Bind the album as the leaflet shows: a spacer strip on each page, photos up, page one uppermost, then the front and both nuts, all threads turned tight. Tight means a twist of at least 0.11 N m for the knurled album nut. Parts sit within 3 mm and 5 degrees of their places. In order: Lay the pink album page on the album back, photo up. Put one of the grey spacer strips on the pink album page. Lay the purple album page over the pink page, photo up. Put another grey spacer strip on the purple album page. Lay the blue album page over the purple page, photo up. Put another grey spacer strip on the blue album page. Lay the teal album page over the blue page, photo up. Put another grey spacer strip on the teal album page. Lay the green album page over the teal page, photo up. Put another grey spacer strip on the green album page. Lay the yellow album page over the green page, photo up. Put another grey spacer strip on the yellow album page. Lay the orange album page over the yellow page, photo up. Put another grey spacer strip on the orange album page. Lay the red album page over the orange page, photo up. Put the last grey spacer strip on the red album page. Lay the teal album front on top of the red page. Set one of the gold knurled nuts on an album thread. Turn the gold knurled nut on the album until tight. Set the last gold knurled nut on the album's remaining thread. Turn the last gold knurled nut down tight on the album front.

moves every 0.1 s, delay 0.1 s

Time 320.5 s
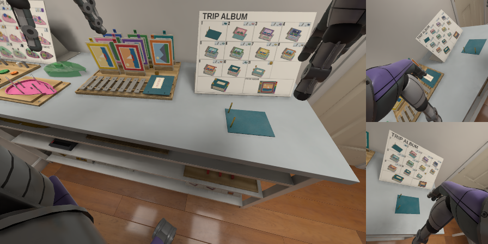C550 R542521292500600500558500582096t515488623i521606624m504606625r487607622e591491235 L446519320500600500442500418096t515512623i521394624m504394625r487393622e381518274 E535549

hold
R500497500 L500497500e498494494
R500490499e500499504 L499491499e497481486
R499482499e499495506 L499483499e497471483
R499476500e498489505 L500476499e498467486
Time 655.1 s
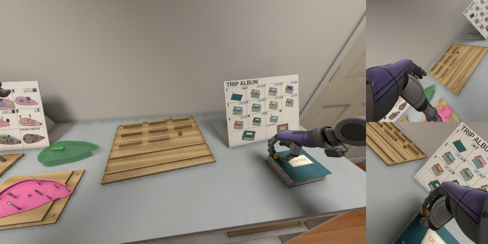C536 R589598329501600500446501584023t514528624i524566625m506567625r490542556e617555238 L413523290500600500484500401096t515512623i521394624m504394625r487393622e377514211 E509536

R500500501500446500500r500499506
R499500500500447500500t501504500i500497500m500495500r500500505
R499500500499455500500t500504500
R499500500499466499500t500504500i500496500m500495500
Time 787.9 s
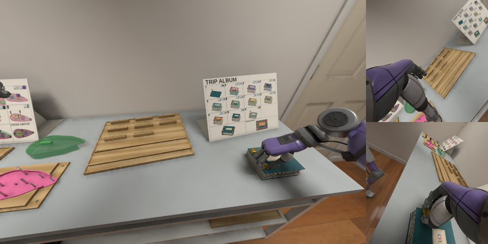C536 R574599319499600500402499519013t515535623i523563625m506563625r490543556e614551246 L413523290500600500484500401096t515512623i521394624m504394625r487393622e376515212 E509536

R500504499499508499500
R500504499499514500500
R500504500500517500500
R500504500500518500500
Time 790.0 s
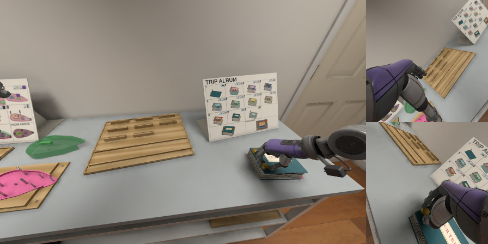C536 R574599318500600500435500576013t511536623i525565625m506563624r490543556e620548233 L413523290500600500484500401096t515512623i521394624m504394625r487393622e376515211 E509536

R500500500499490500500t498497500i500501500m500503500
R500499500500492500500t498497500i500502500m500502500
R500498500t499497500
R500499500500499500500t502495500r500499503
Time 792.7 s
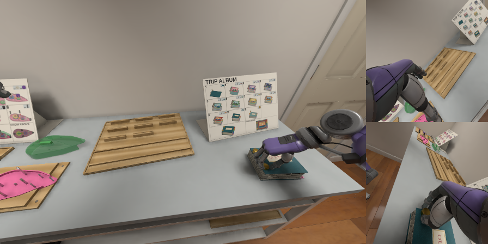C537 R574599318500600499404500528013t516535623i524563625m506563625r490542556e615552244 L413523290500600500484500401096t515512623i521394624m504394625r487393622e376515211 E509536

R499506500500501500500
R500506500500502500500
R500505500500502500500
R500504500500505500500
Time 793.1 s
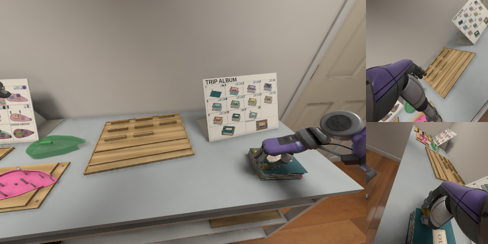C536 R574599318500600500405500530013t515534623i524562625m506562624r490542556e615552244 L413523290500600500484500401096t515512623i521394624m504394625r487393622e376515212 E509536

R500504500500511500500
R500504500500516500500
R500504500500517500500
R500504500500517500500t505519493r500501500
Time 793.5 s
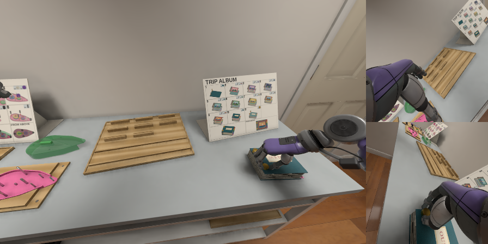C536 R573599318500600500411500546013t513534623i525561624m507562624r490542556e617551240 L413523290500600500484500401096t515512623i521394624m504394625r487393622e376515212 E509536

R501504500500518500500
R501504500500518500500
R501504500499518500500t508519493
R501504500499517500500
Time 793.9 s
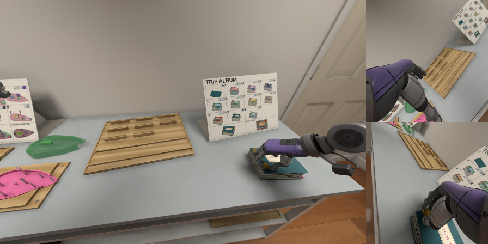C536 R573599318500600500426500567013t511535622i525561624m507563624r490543556e619550235 L413523290500600500484500401096t515512623i521394624m504394625r487393622e377515212 E509536

R501504500500517500500t511519493i497492497
R501504499500518500500
R501504498499518500500
R500504498499513500500t512519494i498490497
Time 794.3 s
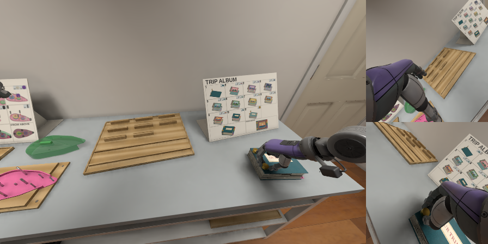C536 R573599318500600501445499583012t511535622i524562625m507562624r490543556e620549232 L413523290500600500484500401096t515512623i521394624m504394625r487393622e376515211 E509536

R500504499500507500500
Rt514519493i497489496
hold
R500504499499501500500
Rt515518493i497488496
hold
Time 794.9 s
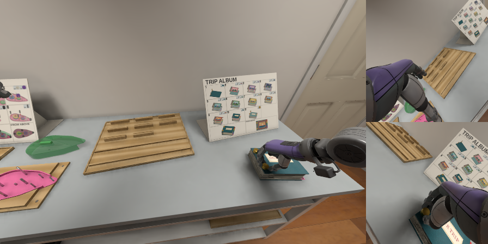C536 R574599318500600500452500588012t511536622i524563625m506562624r490543556e620549231 L413523290500600500484500401096t515512623i521394624m504394625r487393622e376515211 E509536

R500501500500497500500t508509497i498494498m499495498
R500502500500492500500t499500500i499500500m500499500
R499503500500489500500t499499500i500501500m500501500
R500501499500488500500t499499500i500501500m501502500
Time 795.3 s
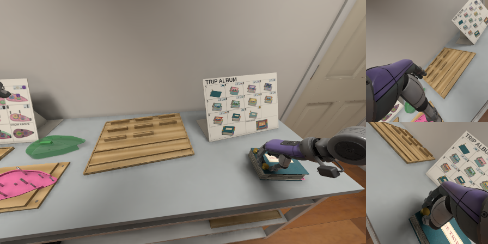C536 R573599318500600500445499584014t511535623i524564625m506562624r490543556e620549232 L413523290500600500484500401096t515512623i521394624m504394625r487393622e376515211 E509536

R500500499500489500500t500498500i500502500m500503500
R500499500500491500500t500497500i500502500m500503500
R500498500500494500500i500502500
R500498500i500500499
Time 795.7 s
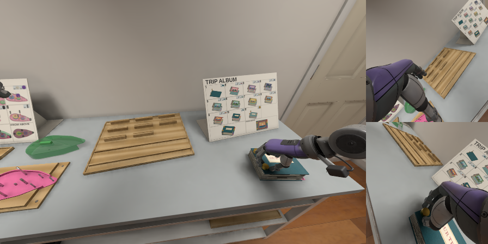C537 R573599318500600500433499574019t511532623i524566625m506566624r490543556e620549233 L413523290500600500484500401096t515512623i521394624m504394625r487393622e376515211 E509536

Rt502497501i499500500r500498504
Rt503496501r500499505
Rr500499505
Rt502497501m500501501r500499505
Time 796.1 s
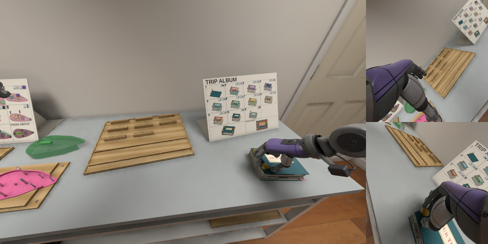C537 R573598318500600500432499574023t513529623i524567625m506566624r490542560e620549233 L413523290500600500484500401096t515512623i521394624m504394625r487393622e376515211 E509536

Rr500499505
R500501500r500499504
Rt501500500
Rt501500500
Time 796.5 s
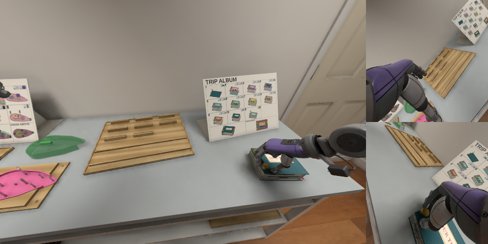C536 R573599318500600500433499574026t514526624i524567625m506567625r490541565e620549233 L413523290500600500484500401096t515512623i521394624m504394625r487393622e376515211 E509536

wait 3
R501490499t500494500i500506500m500506500
R501478496t500488500i500512500m500511500
R502466489t500484500i500516500m500516500
R504459482
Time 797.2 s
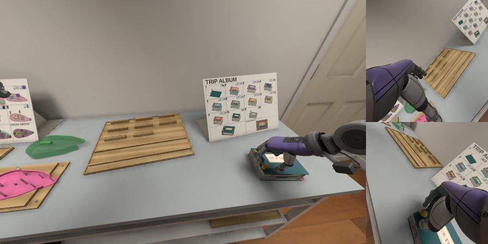C537 R574594317500600500433499574037t515521624i524573625m506573625r490541566e620548232 L413523290500600500484500401096t515512623i521394624m504394625r487393622e376514211 E509536

R506456478
R505460478
R503470484499500500500
R502481490
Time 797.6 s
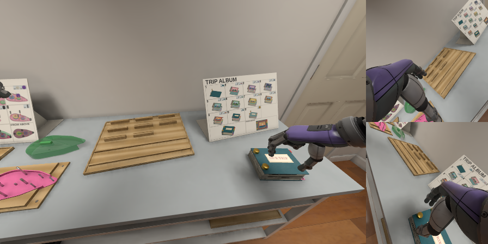C536 R576576309500600501433499574059t515510624i524584625m506584625r490541566e622541225 L413523290500600500484500401096t515512623i521394624m504394625r487393622e376515211 E509536

R502491495
R501497499
hold
hold
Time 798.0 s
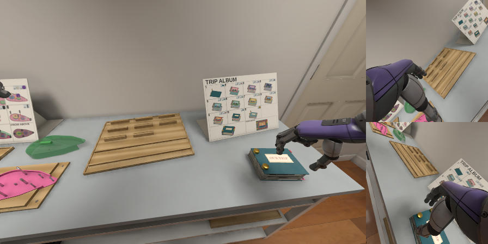C536 R576571306500600500433500574060t515510624i524584625m506584625r490541566e623539223 L413523290500600500484500401096t515512623i521394624m504394625r487393622e376515211 E509536

hold
hold
hold
hold
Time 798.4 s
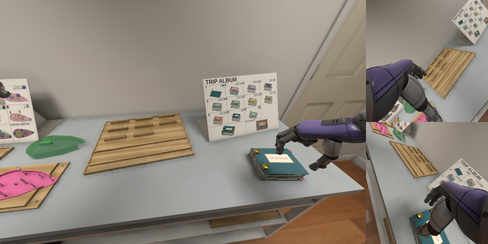C536 R576571306500600500433500574060t515510624i524584625m506584625r490541566e623539224 L413523290500600500484500401096t515512623i521394624m504394625r487393622e376515211 E509536

hold
hold
hold
hold
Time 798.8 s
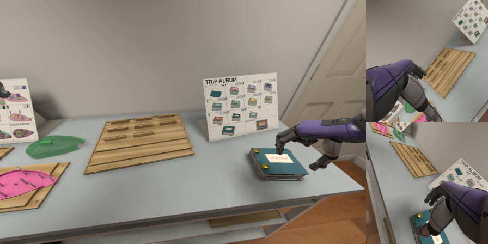C537 R576571306500600500433500574060t515510624i524584625m506584625r490541566e623539224 L413523290500600500484500401096t515512623i521394624m504394625r487393622e376515211 E509536

done
